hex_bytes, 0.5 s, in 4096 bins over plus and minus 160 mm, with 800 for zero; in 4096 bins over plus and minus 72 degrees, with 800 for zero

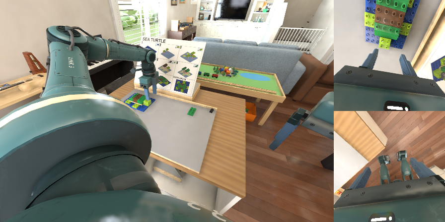R 260 217 107, 0 100 0, 61 0 -79, 110. L -87 386 600, 1 100 0, 46 0 89, 60. Base. Head 52 40. Camera 465, 0 64 77, 100 0 0

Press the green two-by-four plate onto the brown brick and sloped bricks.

8008008008008008000001B991C8228138057F2736800800800800800
